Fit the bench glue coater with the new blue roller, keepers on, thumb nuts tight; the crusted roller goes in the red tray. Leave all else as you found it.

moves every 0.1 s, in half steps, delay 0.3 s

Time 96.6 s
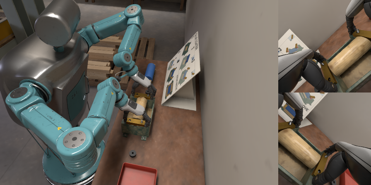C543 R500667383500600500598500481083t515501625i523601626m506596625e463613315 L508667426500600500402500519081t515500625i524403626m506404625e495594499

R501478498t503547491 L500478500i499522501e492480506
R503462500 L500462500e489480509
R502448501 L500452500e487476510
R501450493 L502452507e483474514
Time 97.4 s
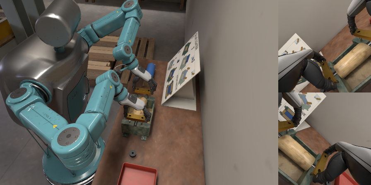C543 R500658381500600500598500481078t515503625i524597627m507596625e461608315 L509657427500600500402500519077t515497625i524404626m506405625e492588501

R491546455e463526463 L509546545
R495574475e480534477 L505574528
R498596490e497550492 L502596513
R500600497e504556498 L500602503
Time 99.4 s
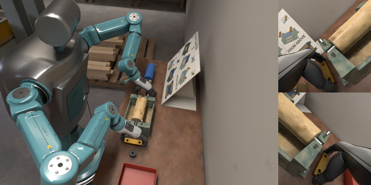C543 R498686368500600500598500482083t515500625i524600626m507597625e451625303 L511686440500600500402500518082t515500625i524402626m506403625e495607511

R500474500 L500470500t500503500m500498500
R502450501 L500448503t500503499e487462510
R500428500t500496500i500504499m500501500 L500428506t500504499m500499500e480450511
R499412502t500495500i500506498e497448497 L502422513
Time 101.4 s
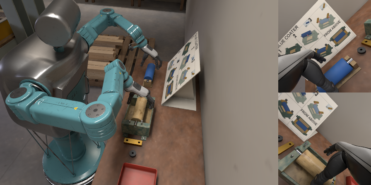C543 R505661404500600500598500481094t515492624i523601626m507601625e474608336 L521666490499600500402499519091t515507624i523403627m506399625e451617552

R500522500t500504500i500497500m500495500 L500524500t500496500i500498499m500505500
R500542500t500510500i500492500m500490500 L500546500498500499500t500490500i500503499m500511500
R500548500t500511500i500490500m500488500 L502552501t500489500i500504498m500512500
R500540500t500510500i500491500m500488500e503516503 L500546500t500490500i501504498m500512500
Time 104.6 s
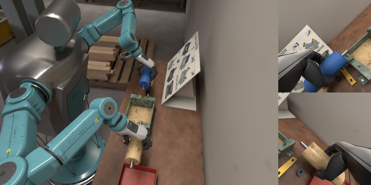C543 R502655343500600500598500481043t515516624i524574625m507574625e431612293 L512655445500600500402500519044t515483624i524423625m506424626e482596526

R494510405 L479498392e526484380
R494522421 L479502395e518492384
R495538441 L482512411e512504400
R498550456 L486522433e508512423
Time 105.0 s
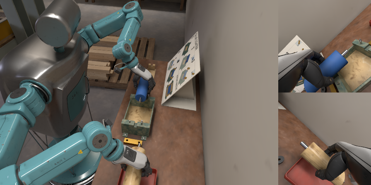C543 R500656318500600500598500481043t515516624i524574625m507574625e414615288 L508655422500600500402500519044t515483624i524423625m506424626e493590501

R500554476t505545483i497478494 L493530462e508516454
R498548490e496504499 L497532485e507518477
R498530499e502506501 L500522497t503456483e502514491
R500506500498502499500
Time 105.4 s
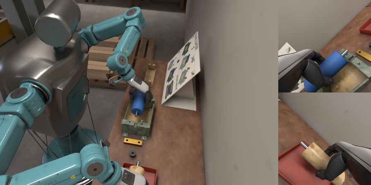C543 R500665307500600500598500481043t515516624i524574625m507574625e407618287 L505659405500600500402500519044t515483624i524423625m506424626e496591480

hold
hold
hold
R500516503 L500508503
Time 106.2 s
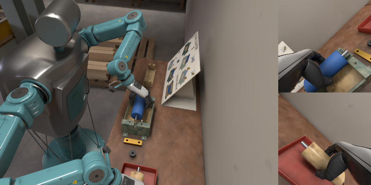C543 R500674306500600500598500480043t516517624i524574625m507574626e406619287 L505665404500600500402500519044t515483624i524424625m506424626e497594477

R498520499 L497522500
R499516502 L498516499
R499510502 L500512500
R499504502
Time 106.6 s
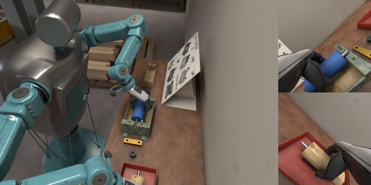C543 R500681306500600500598500480043t516517624i524574625m507574626e408621287 L505672405499600499402500519044t515483624i524424625m506424626e499598477

L499500502
hold
R500496500
Rm498474489
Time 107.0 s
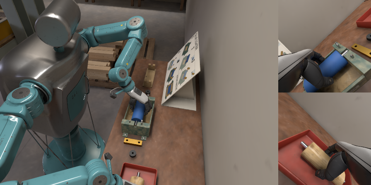C543 R500684306500600500598500480043t516517624i524574625m507574625e408622287 L505674404500600499402500519044t514483624i524424625m506424626e499600476

R500500500t502524495i499488498m499486496 L499502502t501476495i499512498m500514497
Rt499500500i500499500m501500500 Lt500501500i500501500m500501500
Rt500499500i500501500m501501500 Li500499500m500499500
R499500502502498501500t500499500i500502500m500501500 L500502500500498500500t500501500i500499500m500499500
Ri500502500m500502500 Lt500501500i500498500m500499500
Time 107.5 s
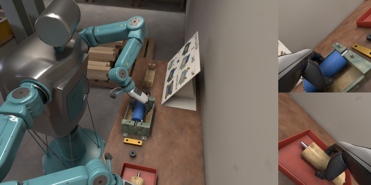C543 R500684306500600500598500480044t516516624i524575626m507575626e408622287 L505674404500600499402500519045t515483624i524423625m506424626e499600476

R500500500500498500500t500499500i500502500m500502500 Lt500502500i500498500m500498500
R500490500t500494500i500508500m500508500 L499492502t500508500i500492500m500492499e495488496
R498476499t499488500i500512500m499512500 L500480500t500511500i500487500m500488499
R500456500t499486500i500516500m499515500 L500462500t501514500i500484500m500485499
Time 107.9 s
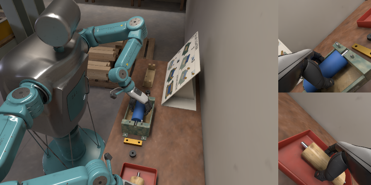C543 R500684307500600500598500481049t516513624i524577626m507577626e408622287 L505674404500600499402500518050t515486624i524421625m506421626e499600476

R500438500t500485500i500517500m499516500 L500446500t501515500i499487501m500484500
R499432510t500488499i500513499m500513499 L500440506t500512499i499489499m500488500
R499442526i500506499 L502444513i500495499
R498458551t500498500 L505456531t500503500i500499500
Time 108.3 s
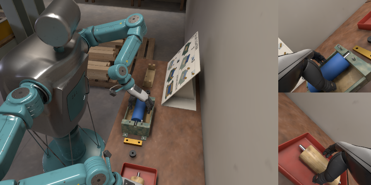C543 R500677307500600500598500482077t515500625i524593626m507592626e407621287 L505669405500600499402500518078t515499624i524405626m506407625e498597476

R498472580 L510466553e487478555
R498482601 L514478575e485484576
R497492614e562484508 L517488591
R496498618 L520500596503500500500
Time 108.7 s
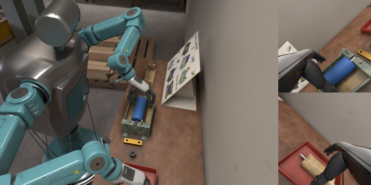C543 R500666314500600500598500482096t515491624i524602625m507602625e408619287 L506658409500600499402500518095t515509624i524399626m506398625e497592482

R497500621 L517508591
R495502620 L515518578
R495504617 L512528563
R497512605e597490549 L509540545
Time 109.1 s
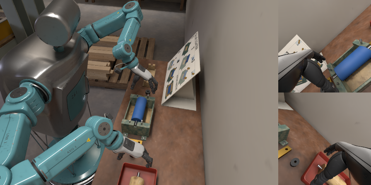C543 R499665338500600500598500481096t515491624i524602625m507602625e421616289 L509656428500600499402500518096t515509624i524398625m506398625e493590501

R497524587 L505550528
R498538561 L503564515e508534507
R499552538 L502576507e514534493
R500560521 L500578500
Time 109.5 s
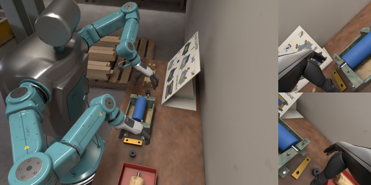C543 R498666361500600500598500481096t515492624i524602625m507602625e441615297 L511663440500600500402500518096t515509624i524398625m506398625e490596515

R501564508 L500568500
R499550502 L500546500
R498526499 L500520500
hold
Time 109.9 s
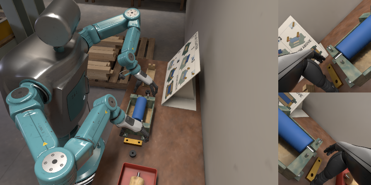C543 R498677368500600500598500481096t515492624i524602625m507602625e451619303 L512678441500600500402500518096t515509624i524398625m506398625e492604515

R500500500500502500500
hold
hold
R498514499t500503500i500496500m500496500 L498514499t500496500i500502500m500503500
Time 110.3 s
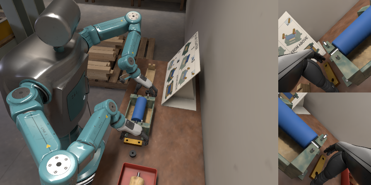C543 R498682368500600500598500481096t515492624i524602625m507602625e451623303 L512682441500600500402500518096t515509624i524398625m506398625e493608514

R497526497500498500500t500508500i500491500m500491500 L500526497t500491500i500507500m500508500
R498522499t500512500i500488500m500488500 L501522498t500488500i500511500m500512500
Rt500510502i500495501m500494501 Lt500496501i500501500m500502500
Rt501526501i499489502m500489500 Lt500481501i500506501m500507500
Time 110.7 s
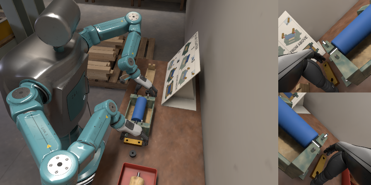C543 R498684368500600500598500481091t515494625i524599625m507600625e451624304 L511684441500600500402500518092t515506624i524400626m506399625e494609514

Rt502544496i498480501m499480498 Lt502463498i499516501m500516499
Rt503547493i498477500m499477497 Lt503452493i498523500m500523497
R500500500i499476500 L500498500t503454493m500523497
R500488500 L500486500t503453492i499524500m500524497
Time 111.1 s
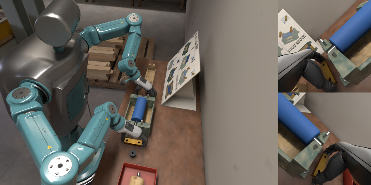C543 R498686368500600500598500482079t515500625i524594626m507594625e451626303 L511686441500600500402500518079t515499625i524405626m506405625e494610513

R500470500 L500468500i499524500
R500442500e500462497 L500440500e488460508
R500418500 L500418500e482444511
R502402501 L500402497e478438513
R500398506e498466499 L497398495e477442509
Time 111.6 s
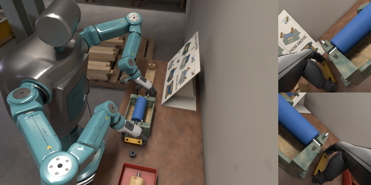C543 R498683368500600500598500482077t515502625i524594626m506594625e451624303 L512683441500600500402500518077t515498625i524406626m506405625e494609514

R503412515e511456512 L496414483e487452494
R505436531e525452526 L493436468e498460475
R511462549 L490462450e513472451
R510484562 L485484437e522480432
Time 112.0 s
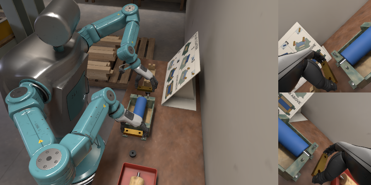C543 R498665369500600500598500482077t515502625i524594626m506594625e450615303 L511664440500600500402500518077t516498625i524405626m506405625e490597516

R510508553 L489510446e522494440
R507518535 L493520462e516502453
R501518517 L496516483
L498504493
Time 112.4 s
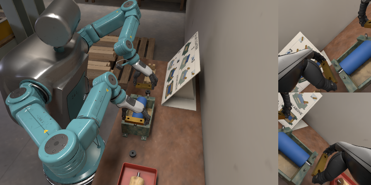C543 R499656378500600500598500482077t515502625i524594626m506594625e458608311 L509656431500600500402500518077t516498625i524405626m506405625e491591507

R499498502
hold
hold
R500500500501500498500 L500500503500502500500
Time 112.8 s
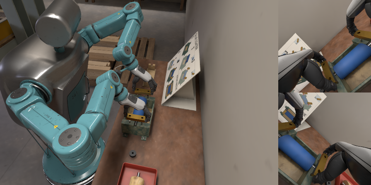C543 R500659383500600500598500481077t515502625i524594626m506594625e462609315 L508659426500600500402500518077t516498625i524405626m506405625e494591501

R498502499 L500502503499504502500
R498508499501500498500 L500508503
R500514500 L500514503
R500518500 L500518500
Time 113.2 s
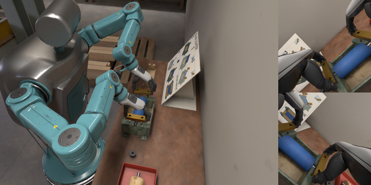C543 R500659383501600500598500482077t515502625i524594626m506594625e462609315 L508659426500600500402500519077t516498625i524405626m506405625e494591501

R500520500 L500520500
R500520500 L500520500
R500520500 L500520500
R500518500 L500518500
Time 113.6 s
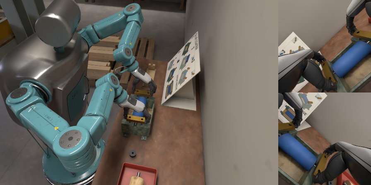C543 R500662383501600501598499482077t515502625i524594626m506594625e462611314 L508662426499600499402499520077t516498625i524405626m506405625e494593502

R500516500 L500516500
R500510500 L500508500
hold
hold
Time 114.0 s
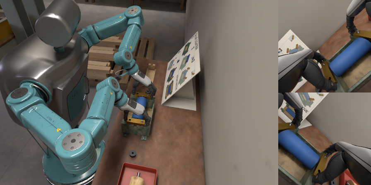C543 R500667383501600501598499482077t515502625i524594626m506594625e462614314 L509667426499600499402499520077t516498625i524405626m506405625e495596501

Rt500524500i499488501m500488500 L500502500t501476499i499512501m499513499
R500502500500498500500t500501500i500500501m500499500 Lt500499500i500500501m500501500
Rt500499500i500501500m500501500 L500502500500502500500t500501500i500499500m500499500
Rt500499500i500501500m500501500 Lt500501500i500499500m500499500
R500502500500498500500t500499500i500501500m500502500 Lt500501500i500499500m500498500
R500498500t500499500i500502500m500502500 L499498502t500501500i500498500m500497500
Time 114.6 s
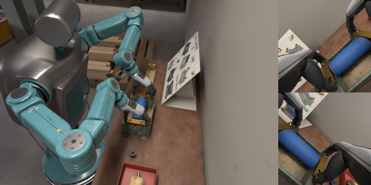C543 R500667383501600501598499482079t515500625i524595626m506595626e462614314 L509667426500600499402500520079t515499625i524405626m506405625e496597501

R500482500t500497500i500503500m500504500 L500482500500502500500t500505500i500496500m500495500
R500462497e494472498 L500464500t500505500i500496500e489474507
R497452485t500497500m500503500 L504454511t500504500i500498500m500498500
R498454469t500498500i500501500 L506454526t500502500i500501500
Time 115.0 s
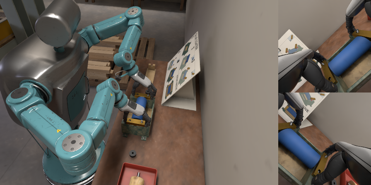C543 R500667383501600501599499483084t515498625i524597626m506597625e462614314 L508667426500600499402500521084t515501625i524402626m506402625e496597501

R497468439t500498500 L517464554500498500500
R495482414499502502500 L526480577
R491498406t500499500 L526498583502498501500e461516582
R492512414 L524514576i500499500e463520571
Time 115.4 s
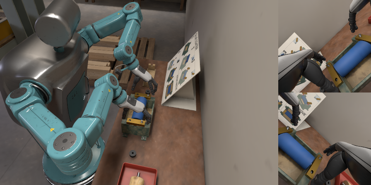C543 R500659379501600501599499483092t515494625i524600626m506601626e459609311 L509659429500600499402500522093t515507625i524399626m506399625e493592506

R495532429 L520532559501498498500
R496550446499502502500 L516552546
R497568466 L511570530500498500500
R500582482e488532492 L505582515500498500500
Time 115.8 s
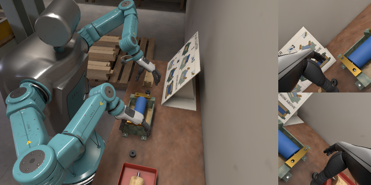C543 R498657361501600501598499482093t515493624i524601626m506601626e443611298 L514658445499600500402500521093t515507625i524399626m506399625e485595522

R501582493 L502580507
R500568497 L502566501
R500540500 L500538500e508514494
R500514500 L498514499
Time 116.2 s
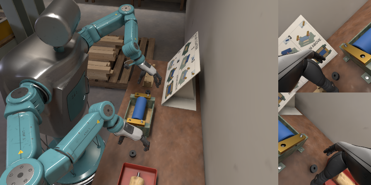C543 R498671353500600500598500482094t515493624i524601626m506601626e436618294 L517671452500600500402500519094t515507625i524398626m506399625e484604527

hold
L500500500
hold
R500506500t500505500i500498500m500495500 L500506500t500496500i500503500m500506500
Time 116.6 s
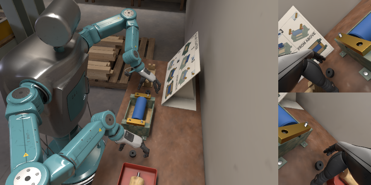C543 R498680353500600500598500481094t515493624i524601626m506601626e436622294 L517680452500600500402500519094t515507625i524398626m506399625e486608526

R499516502t500510500i500492500m500489500 L501516498t500490500i500508500m500511500
R499522502t500511500i500492499m500489500 L501522498t500490499i500509499m500512500
R500520500t500510500i500492499m500488500 L500518500t500491499i500509499m500512500
R501512498t500510500i500491500m500488500 L500510500t500489500i500510500m500512500
Rt500510500i500489500m500488500 Lt500487500i500512500m500512500
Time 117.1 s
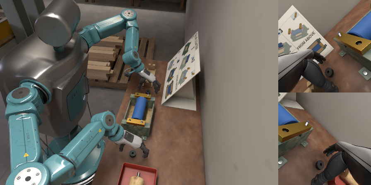C543 R498682353500600500598500481083t515498625i524597626m506596626e436623294 L517682452500600500402500519083t515502625i524403626m506404625e486609526

Rt500509500i500489500m500488500 L500502500t500488500i500512500m500512500
Rt500509500i500489500m500488500 Lt500490500i500512500m500512500
Rt500509500i500488500m500487500 Lt500491500i500512500m500512500
Rt500510500i500487500m500488500 Lt500491500i500512500m500512500
